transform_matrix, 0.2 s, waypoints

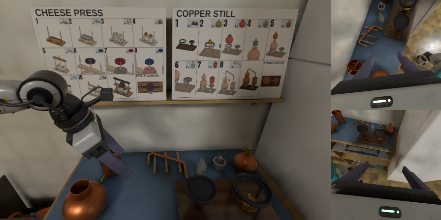R 316 -322 1131, 51 46 -73, 67 -74 0, 128. L 322 345 1067, 40 -17 -90, -42 -91 -1, 86. Base. Head 37 26. Camera 143 55 1389, 71 54 -44, 60 -80 0
right matrix: 0.539 0.671 0.509 0.316 0.490 -0.741 0.459 -0.322 0.685 0.002 -0.728 1.131; gripper: 0.128
left matrix: 0.814 -0.421 0.401 0.322 -0.385 -0.907 -0.171 0.345 0.435 -0.015 -0.900 1.067; gripper: 0.086
base: 0.000 0.000 0.000
head: 0.649 0.460

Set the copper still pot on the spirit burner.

right matrix: 0.539 0.671 0.509 0.316 0.490 -0.742 0.458 -0.322 0.685 0.003 -0.729 1.131
left matrix: 0.811 -0.429 0.399 0.291 -0.392 -0.903 -0.175 0.387 0.435 -0.015 -0.900 1.059
